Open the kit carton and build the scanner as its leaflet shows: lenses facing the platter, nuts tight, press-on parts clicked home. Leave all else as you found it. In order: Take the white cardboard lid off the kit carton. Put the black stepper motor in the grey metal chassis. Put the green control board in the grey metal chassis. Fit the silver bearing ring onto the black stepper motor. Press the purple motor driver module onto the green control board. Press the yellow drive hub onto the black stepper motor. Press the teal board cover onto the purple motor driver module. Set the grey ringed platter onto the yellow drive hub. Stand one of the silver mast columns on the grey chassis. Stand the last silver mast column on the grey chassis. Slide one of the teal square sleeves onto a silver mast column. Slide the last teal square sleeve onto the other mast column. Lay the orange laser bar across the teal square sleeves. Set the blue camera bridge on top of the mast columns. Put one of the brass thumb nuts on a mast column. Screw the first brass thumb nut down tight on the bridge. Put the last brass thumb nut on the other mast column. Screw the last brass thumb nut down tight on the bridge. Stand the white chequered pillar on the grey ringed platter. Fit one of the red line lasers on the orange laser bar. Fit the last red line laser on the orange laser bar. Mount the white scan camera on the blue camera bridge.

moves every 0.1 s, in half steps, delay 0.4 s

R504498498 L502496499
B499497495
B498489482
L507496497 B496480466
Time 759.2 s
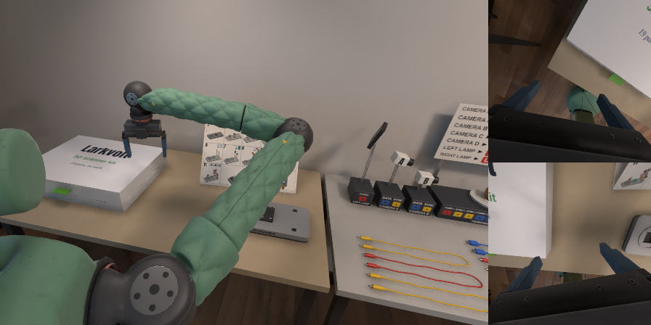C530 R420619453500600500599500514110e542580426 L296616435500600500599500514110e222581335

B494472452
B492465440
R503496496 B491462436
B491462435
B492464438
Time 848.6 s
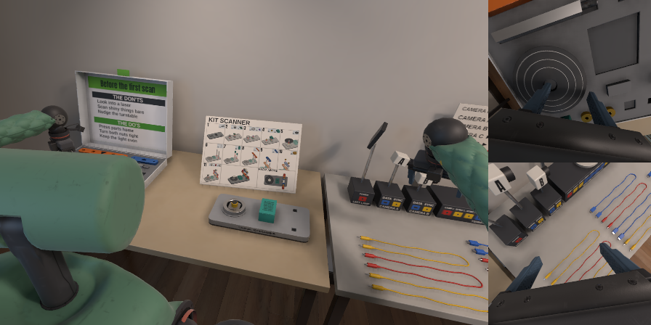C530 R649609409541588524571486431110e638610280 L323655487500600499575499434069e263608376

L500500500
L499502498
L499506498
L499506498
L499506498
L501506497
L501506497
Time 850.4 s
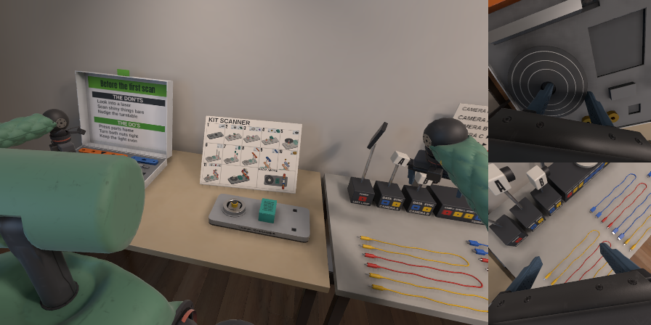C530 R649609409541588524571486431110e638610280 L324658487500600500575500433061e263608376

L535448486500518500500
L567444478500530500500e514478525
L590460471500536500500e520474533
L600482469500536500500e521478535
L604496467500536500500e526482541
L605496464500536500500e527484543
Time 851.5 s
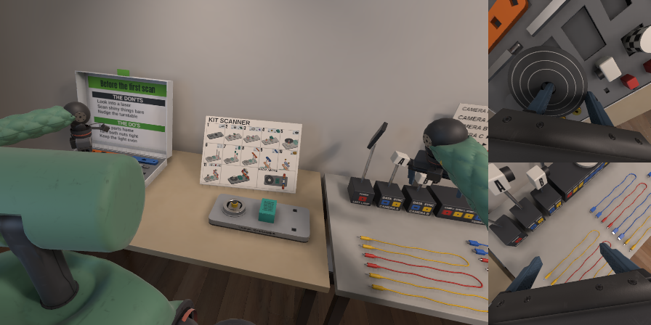C530 R649609409541588524571486431110e638609280 L357647477500600500540500408061e270601387

L606496466502536499500e553478561
L602496468502536499500e555478561
L601496466499536498500e563478563
L601498466499536498500e564480563
L603498465501536497500e572482564
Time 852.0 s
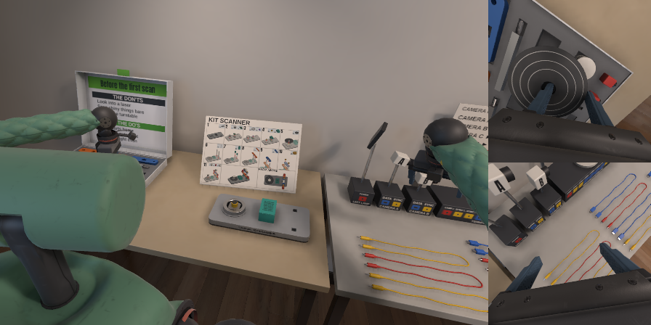C530 R649609409541588524571486431110e638609279 L382647469500600500509500400061e278596398

L601496466502536499500e575480562
L601496466500536500500e580482562
L601496466499536498500e583484560
L603496465499536498500e587484559
L603494465502536499500e593488558
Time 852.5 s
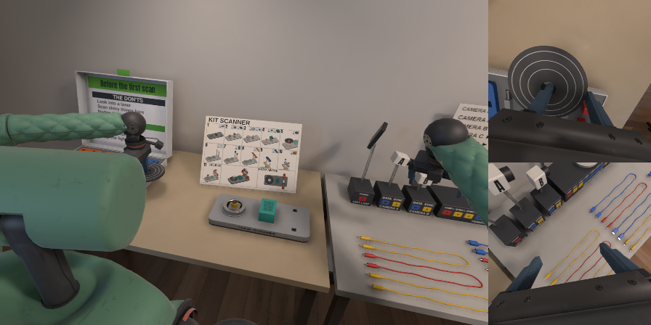C530 R650609409541588524571486431110e638609279 L414647459500600500471500404061e297589416

L601496466502536499500e596492555
L603498465501538497500e599492551
L604496467499536498500e604494549
L603496465499536498500e607496545
L601496466502536499500e609498540
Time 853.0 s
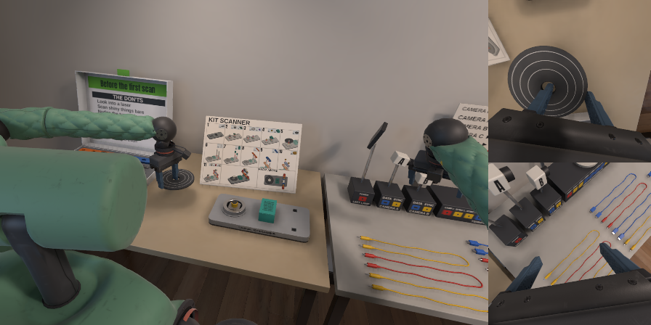C530 R650609409541588524571486431110e638609279 L439647452500600500444500417061e315585428

L601496466502536499500e607502536
L599498467499536498500e609504531
L586504471499532498500e595506524
L568510475501526497500
L543516484501518497500
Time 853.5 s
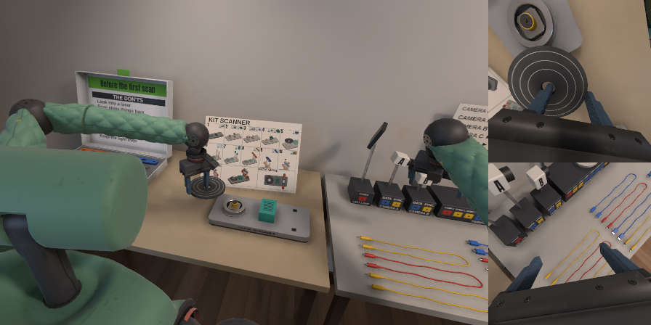C530 R650609409541588524571486431110e638609279 L468647443500600500419500442061e342582440

L520520491502512499500
L505514496
L499502498499502498500
hold
hold
